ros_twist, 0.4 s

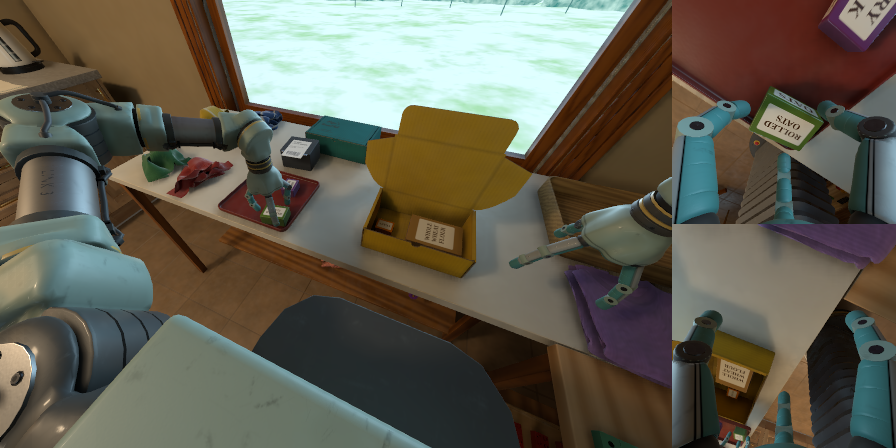R 470 -274 149, 12 7 -99, -98 15 -11, 142, tips 0 -82 147, 71 41 147, -70 41 147. L 459 388 45, 0 0 -100, 94 -33 0, 85, tips 0 51 147, 44 -25 147, -44 -25 147. Base. Head 23 49. Camera 97 31 521, 61 26 -75, 39 -92 0

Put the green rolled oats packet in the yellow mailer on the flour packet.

right_twist: {linear: {x: 0.000, y: 0.000, z: 0.000}, angular: {x: 0.00, y: 0.00, z: 0.00}}
right_gripper: {position: 0.142}
right_thumb: {thumb_x: 0.000, thumb_y: 0.000, thumb_z: 0.000}
right_index: {index_x: 0.000, index_y: 0.000, index_z: 0.000}
right_middle: {middle_x: 0.000, middle_y: 0.000, middle_z: 0.000}
left_twist: {linear: {x: 0.001, y: -0.001, z: -0.017}, angular: {x: 0.00, y: 0.00, z: 0.00}}
left_gripper: {position: 0.086}
left_thumb: {thumb_x: 0.000, thumb_y: 0.000, thumb_z: 0.000}
left_index: {index_x: 0.000, index_y: 0.000, index_z: 0.000}
left_middle: {middle_x: 0.000, middle_y: 0.000, middle_z: 0.000}
cmd_vel: {linear: {x: 0.000, y: 0.000}, angular: {z: 0.000}}
head: {pan: 0.00, tilt: 0.00}
